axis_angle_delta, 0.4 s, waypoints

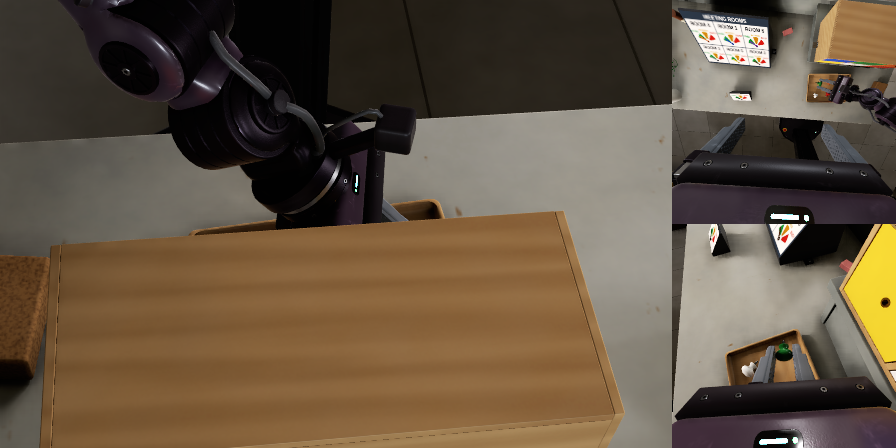R 530 71 69, 12 64 -76, 98 -18 0, 23. L 500 247 483, 0 0 -100, 0 -100 0, 110. Camera 1000 -68 754, -60 10 -79, 11 99 4

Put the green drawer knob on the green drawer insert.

right position: 0.3 -1.6 4.9; rotation: 0.43 0.07 -0.90 24.4; gripper: 0.0
left position: 0.0 -0.1 0.1; rotation: 0.66 -0.75 0.00 0.1
